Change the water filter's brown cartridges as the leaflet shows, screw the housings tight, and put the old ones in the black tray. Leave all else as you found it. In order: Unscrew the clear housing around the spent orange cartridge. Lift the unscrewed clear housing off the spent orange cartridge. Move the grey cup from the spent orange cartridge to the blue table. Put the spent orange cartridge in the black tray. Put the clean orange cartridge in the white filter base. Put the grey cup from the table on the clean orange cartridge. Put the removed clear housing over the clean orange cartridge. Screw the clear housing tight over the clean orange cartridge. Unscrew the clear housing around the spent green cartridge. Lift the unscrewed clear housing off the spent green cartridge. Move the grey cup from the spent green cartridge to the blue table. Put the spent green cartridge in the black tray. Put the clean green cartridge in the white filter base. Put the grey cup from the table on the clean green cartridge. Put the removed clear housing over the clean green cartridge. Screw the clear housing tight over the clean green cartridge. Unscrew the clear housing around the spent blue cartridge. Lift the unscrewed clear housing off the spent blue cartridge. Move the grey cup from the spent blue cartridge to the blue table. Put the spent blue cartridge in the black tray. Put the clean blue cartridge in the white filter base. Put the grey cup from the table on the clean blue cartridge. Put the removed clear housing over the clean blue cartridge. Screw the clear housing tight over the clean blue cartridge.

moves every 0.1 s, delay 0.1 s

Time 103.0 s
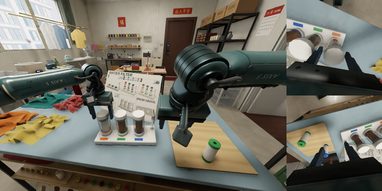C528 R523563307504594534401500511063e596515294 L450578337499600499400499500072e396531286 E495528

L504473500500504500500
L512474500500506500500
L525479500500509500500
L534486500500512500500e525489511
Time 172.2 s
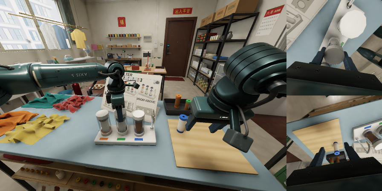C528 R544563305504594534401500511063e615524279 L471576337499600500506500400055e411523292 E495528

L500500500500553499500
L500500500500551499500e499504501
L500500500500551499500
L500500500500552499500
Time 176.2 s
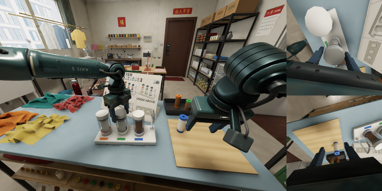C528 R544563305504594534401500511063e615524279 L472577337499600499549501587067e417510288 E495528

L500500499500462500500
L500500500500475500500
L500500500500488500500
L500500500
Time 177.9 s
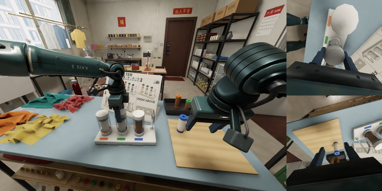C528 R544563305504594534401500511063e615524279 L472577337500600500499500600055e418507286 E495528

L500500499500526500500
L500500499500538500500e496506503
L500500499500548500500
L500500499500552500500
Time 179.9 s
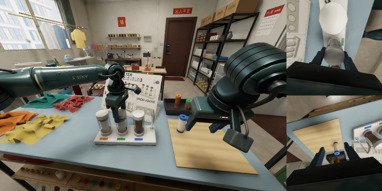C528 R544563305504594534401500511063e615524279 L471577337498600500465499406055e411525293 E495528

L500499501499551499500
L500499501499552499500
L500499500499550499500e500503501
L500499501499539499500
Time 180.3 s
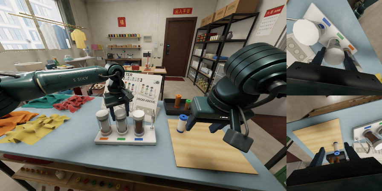C528 R544563305504594534401500511063e615524279 L472578337499600500409499458055e410529294 E495528

L500499501499525499500
L500499501499513499500
hold
hold
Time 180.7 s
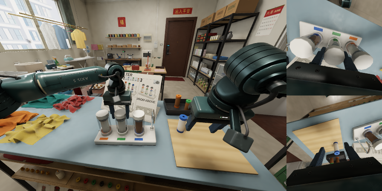C528 R544563305504594534401500511063e615524279 L472578337499600500400499500055e410529294 E495528

L500499501499499500514
L500499501499499500512
L500499500
L500500499
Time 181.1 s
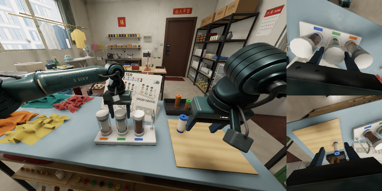C528 R544563305504594534401500511063e615524279 L471577338499600500400499500067e411529294 E495528

L500500499500498499500
L500501499500485499500
L500501500500470500500
L500500500500459500500
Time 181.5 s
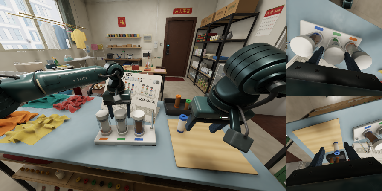C528 R544563305504594534401500511063e615524279 L471577337500600500400500490067e410529294 E495528

L501499500500452500500
L501500500499450500500e502491498
L500500500499449500500
L500500500500449500500
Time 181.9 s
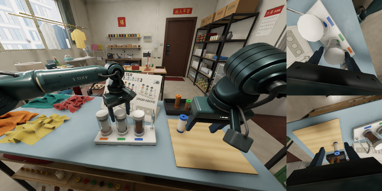C528 R544563305504594534401500511063e615524279 L472577337499600499430499429067e411527293 E495528

L500500499500449500500
L500500499500450500500
L500500500500449500500
L501500500499449500500e504490498
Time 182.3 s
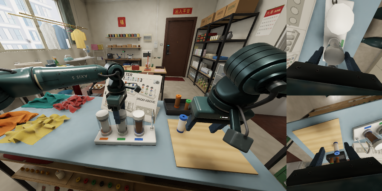C528 R544563305504594534401500511063e615524279 L472577337499600500500500400067e411524292 E495528

L500500500499449500500
L500500500500450500500
L500500500500449500500
L500500500500448500500
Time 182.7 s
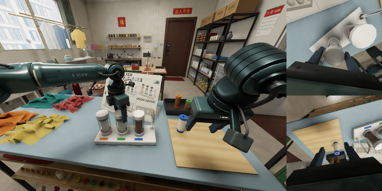C528 R544563305504594534401500511063e615524279 L472577337500600499570500428067e412520291 E495528

L500500500500449500500e504489497
L500500500499450500500
L500500500500449500500
L500500500500449501500
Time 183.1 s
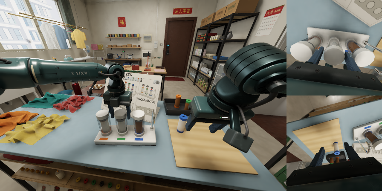C528 R544563305504594534401500511063e615524279 L472577337500600499600500499067e413516290 E495528

L500500500499449500500
L500500500499449500500e506488496
L500500500500450500500
L500499500500449501500
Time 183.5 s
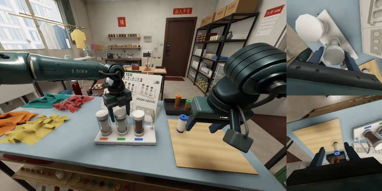C528 R544563305504594534401500511063e615524279 L472578337500600499572501569067e415512289 E495528

L499500499499451501500
L500500500500462500500
L500500500500475500500
L500500500500487500500
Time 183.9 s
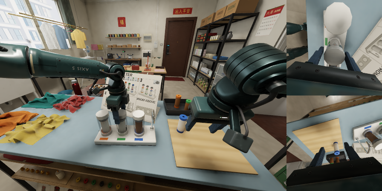C528 R544563305504594534401500511063e615524279 L472577337499600500511500599067e418508287 E495528

hold
hold
L500500500500501500460
L500500500500500500460
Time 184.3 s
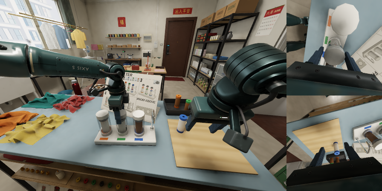C528 R544563305504594534401500511063e615524279 L472577337499600500499500600067e418507287 E495528

L500500500500500500460
L500500500500500500460
L500500500500500500490
L500500500500500500490
L500500500500500500490
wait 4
L500500499500512500500
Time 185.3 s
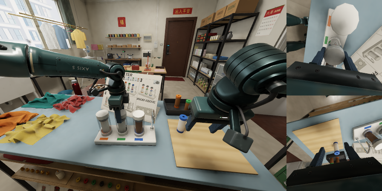C528 R544563305504594534401500511063e615524279 L472577337499600500500500600055e418507287 E495528

L500500499500526500500
L500500499500538500500
L500500499500547500500
L500500499500551500500
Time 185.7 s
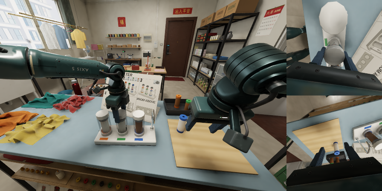C528 R544563305504594534401500511063e615524279 L472578337499600500534500594055e417510288 E495528

L500500499500551500500e495509503
L500500500500552499500
L500500500500552499500
L500500500500552499500
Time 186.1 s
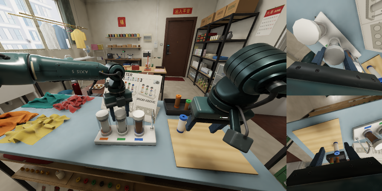C528 R544563305504594534401500511063e615524279 L472578337499600499590501543055e414514289 E495528

L500500500500551499500
L499500500500551499500e496507501
L500500500500552499500
L500500500500551499500
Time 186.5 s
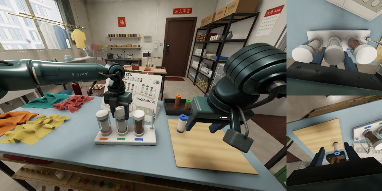C528 R544563305504594534401500511063e615524279 L471578337499600500594501466055e413518291 E495528

L500500500500551499500
L500500500500552499500
L499500500500552499500
L500500500500552499500e497506501
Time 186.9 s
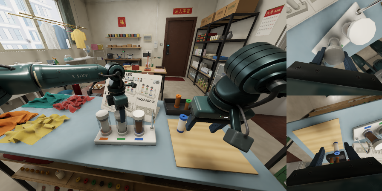C528 R544562305504594534401500511063e615524279 L471578337498600500543500410055e412522292 E495528

L500500500500552499500
L500500500500552499500
L500499501500552499500
L500499501500552499500
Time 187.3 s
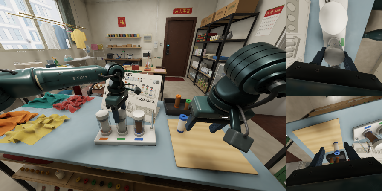C528 R544562305504594534401500511063e615524279 L471578337499600500465500406055e411525293 E495528

L500499501500552499500
L500499500500551499500e499504501
L500499500500549499500
L500499500500539499500
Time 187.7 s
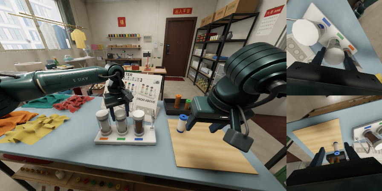C528 R544562305504594534401500511063e615524279 L471578337499600500409499458055e410528293 E495528

L500499500500525500500
L500499501499513500500
hold
hold
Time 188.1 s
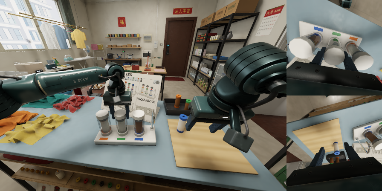C528 R544562305504594534401500511063e615524279 L472578337499600500400499499055e410530294 E495528

L500499500500500500515
L500499500500500500512
hold
hold
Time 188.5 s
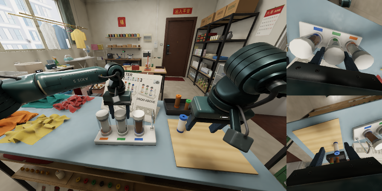C528 R544563305504594534401500511063e615524279 L471578337499600500400499500063e410530294 E495528

L500501500499497500500
L500501500499485500500
L500500500500470500500
L500500500500458500500
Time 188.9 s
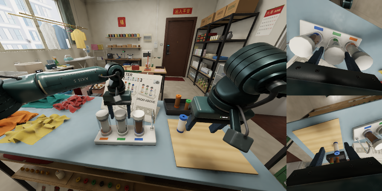C528 R544563305504594534401500511063e615524279 L471578337499600499400499490067e411530294 E495528

L500500499500452500500e500492498
L500500500500450500500
L501500500500449500500
L501500500500449500500
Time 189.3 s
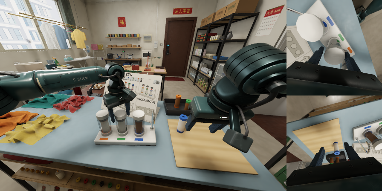C528 R544563305504594534401500511063e615524279 L471578337499600500429499429067e411527293 E495528

L500500500500449500500e501491497
L500500499500448500500
L500500499500449500500
L500500500500450499500
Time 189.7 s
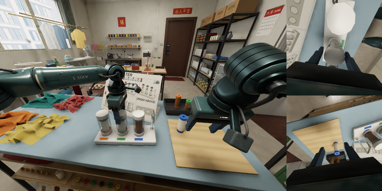C528 R544563305504594534401500511063e615524279 L472578337499600500500500400067e411524292 E495528

L500500500500449500500
L500499500499449500500e503490497
L500500500499449500500
L500500500500449500500
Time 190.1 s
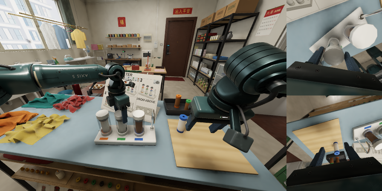C528 R544562305504594534401500511063e615524279 L472578337499600499570500429067e412521291 E495528

L500500500500448500500
L500500500500449500500
L500500500500450500500e505488497
L500500499499450500500
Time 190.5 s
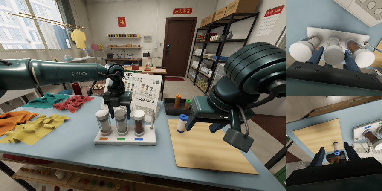C528 R544562305504594534401500511063e615524279 L472578337500600500600500500067e413517290 E495528

L500500500499449500500
L499500501500449501500
L500500500500450501500
L500500499500449500500
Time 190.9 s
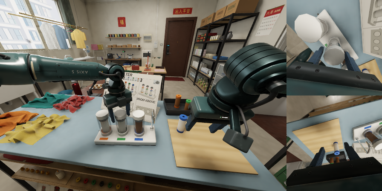C528 R544563305504594534401500511063e615524279 L472578337499600500572501569067e415513289 E495528

L500500500500452500500e507488495
L500500500499462500500
L500500500499475500500
L500500500500488500500
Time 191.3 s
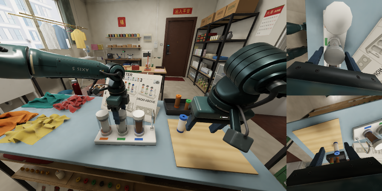C528 R544563305504594534401500511063e615524279 L472578337499600500511500599067e418508287 E495528

L500500500
L500500500500500500500
L500500500500500500460
L500500500500500500460
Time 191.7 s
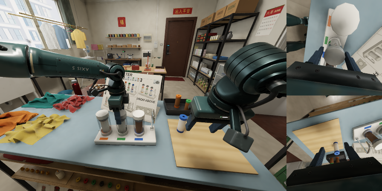C528 R544562305504594534401500511063e615524279 L472578337499600500500500600067e418507287 E495528

L500500500500500500460
L500500500500500500460
L500500500500500500490
L500500500500500500490
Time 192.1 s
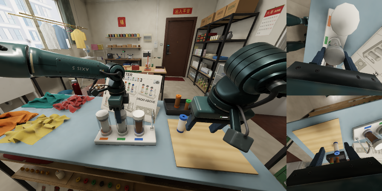C528 R544562305504594534401500511063e615524279 L472578337499600500500500600055e418507287 E495528

L500500500500500500490
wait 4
L500500500500513500500
L500500500500527500500
L500500499500539500500
L500500499500548500500
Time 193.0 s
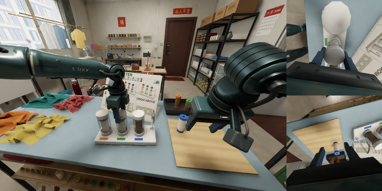C528 R544562305504594534401500511063e615524279 L472578337499600500526501596055e417509287 E495528

L500500499500552500500
L500500499500552499500
L500500499500554499500e495508503
L500500499501553499500
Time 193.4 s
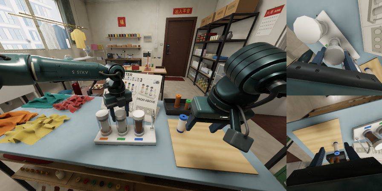C528 R544562305504594534401500511063e615524279 L472578337499600499587501549055e415514289 E495528

L500500499501553499500
L500500500500553499500
L500500500500553499500
L499500500500553499500
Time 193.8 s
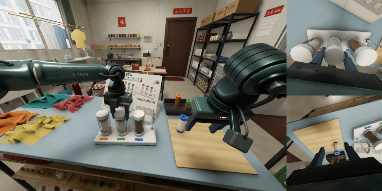C528 R544563305504594534401500511063e615524279 L471578337498600499596501471055e413518291 E495528

L499500500500553499500
L499500500500553499500
L499499500500553499500e497506501
L499499500500553499500
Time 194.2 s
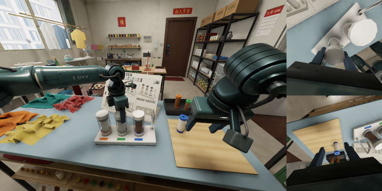C528 R544563305504594534401500511063e615524279 L471579337498600500536501407055e411523292 E495528

L499499500500553499500
L499499500500553499500
L499499501500553499500
L499499501499553499500
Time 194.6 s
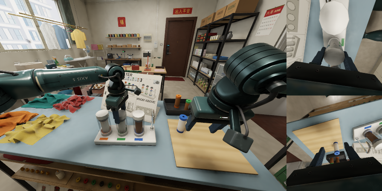C528 R544563305504594534401500511063e615524279 L471579337499600500466500406055e411526293 E495528

L500499501499553499500e500504501
L500499501499551499500
L500499501500546499500
L499499501500539500500
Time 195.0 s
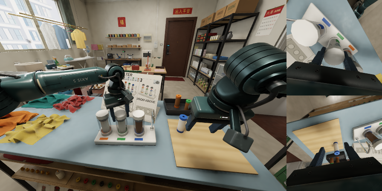C528 R544563305504594534401500511063e615524279 L472579337499600500409499458055e410528293 E495528

L500499501500528500500
L500499501500518500500
L500499501500512500500
L500499501500509500500
